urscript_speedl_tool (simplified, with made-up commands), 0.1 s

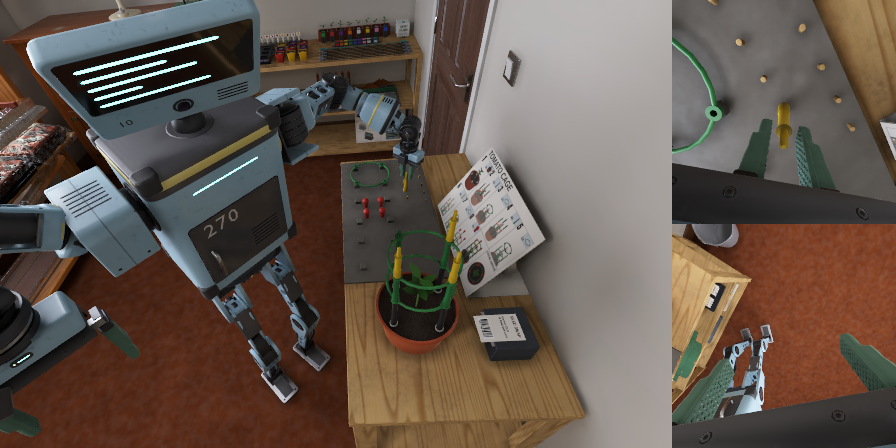R -348 414 153, 2 100 -2, -70 0 -72, 110. L 208 882 1099, 0 100 0, 72 0 -69, 26. Base. Camera 973, -6 72 69, 100 9 0

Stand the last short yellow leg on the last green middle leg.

right: speedl(in_tool([0.000, 0.000, 0.000, 0.00, 0.00, 0.00]), a=5)
right: rq_move(0)
left: speedl(in_tool([0.000, 0.000, 0.000, 0.00, 0.00, 0.00]), a=5)
left: rq_move(251)
set_base([0.000, 0.000, 0.00])
